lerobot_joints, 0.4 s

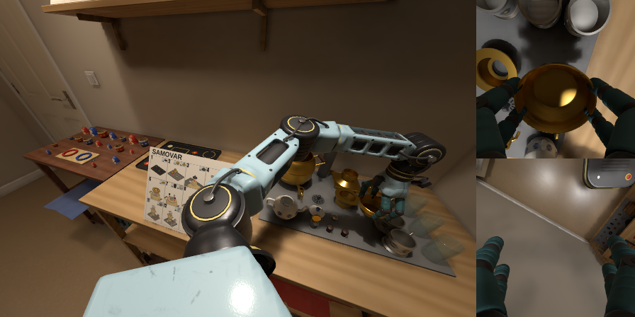R joints 25 128 -16 103 -54 94 91, 331 -479 1135, 0 0 -100, 0 100 0, 112, tips 19 -66 131, 19 66 131, -19 66 131, -19 -66 131. L joints 101 44 -106 67 -80 85 -88, 581 319 952, 1 0 -100, -34 -94 0, 71, tips 19 43 131, 19 -44 131, -19 -43 131, -19 43 131. Torso joints 670. Base. Head 78 36. Camera 72 85 1386, 17 79 -59, 98 -21 0
{"right_j1.pos": 25.1, "right_j2.pos": 127.7, "right_j3.pos": -16.3, "right_j4.pos": 102.8, "right_j5.pos": -53.9, "right_j6.pos": 94.5, "right_j7.pos": 90.5, "right_grip.pos": 100, "right_thumb_x.pos": 18.6, "right_thumb_y.pos": -65.9, "right_thumb_z.pos": 131.2, "right_index_x.pos": 18.6, "right_index_y.pos": 65.7, "right_index_z.pos": 131.2, "right_middle_x.pos": -18.6, "right_middle_y.pos": 65.7, "right_middle_z.pos": 131.2, "right_ring_x.pos": -18.6, "right_ring_y.pos": -65.7, "right_ring_z.pos": 131.2, "left_j1.pos": 101.0, "left_j2.pos": 43.8, "left_j3.pos": -105.9, "left_j4.pos": 67.0, "left_j5.pos": -79.7, "left_j6.pos": 85.0, "left_j7.pos": -87.9, "left_grip.pos": 64, "left_thumb_x.pos": 19.0, "left_thumb_y.pos": 42.8, "left_thumb_z.pos": 130.7, "left_index_x.pos": 18.6, "left_index_y.pos": -44.5, "left_index_z.pos": 131.4, "left_middle_x.pos": -18.6, "left_middle_y.pos": -43.1, "left_middle_z.pos": 131.4, "left_ring_x.pos": -18.6, "left_ring_y.pos": 43.0, "left_ring_z.pos": 131.2, "t1.pos": 670.0, "forward.pos": 0.0, "left.pos": 0.0, "turn_left.pos": 0.0, "pan.pos": 78.0, "tilt.pos": 35.8}

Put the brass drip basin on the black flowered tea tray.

{"right_j1.pos": 25.1, "right_j2.pos": 127.7, "right_j3.pos": -16.2, "right_j4.pos": 102.8, "right_j5.pos": -53.9, "right_j6.pos": 94.5, "right_j7.pos": 90.5, "right_grip.pos": 100, "right_thumb_x.pos": 18.6, "right_thumb_y.pos": -65.8, "right_thumb_z.pos": 131.2, "right_index_x.pos": 18.6, "right_index_y.pos": 65.7, "right_index_z.pos": 131.2, "right_middle_x.pos": -18.6, "right_middle_y.pos": 65.7, "right_middle_z.pos": 131.2, "right_ring_x.pos": -18.6, "right_ring_y.pos": -65.7, "right_ring_z.pos": 131.2, "left_j1.pos": 109.8, "left_j2.pos": 56.0, "left_j3.pos": -104.4, "left_j4.pos": 72.0, "left_j5.pos": -80.6, "left_j6.pos": 95.2, "left_j7.pos": -89.3, "left_grip.pos": 51, "left_thumb_x.pos": 18.6, "left_thumb_y.pos": 26.9, "left_thumb_z.pos": 129.7, "left_index_x.pos": 18.6, "left_index_y.pos": -18.9, "left_index_z.pos": 129.3, "left_middle_x.pos": -18.6, "left_middle_y.pos": -19.9, "left_middle_z.pos": 129.3, "left_ring_x.pos": -18.6, "left_ring_y.pos": 18.8, "left_ring_z.pos": 128.4, "t1.pos": 670.0, "forward.pos": -0.1, "left.pos": 0.0, "turn_left.pos": 0.0, "pan.pos": 78.0, "tilt.pos": 35.8}
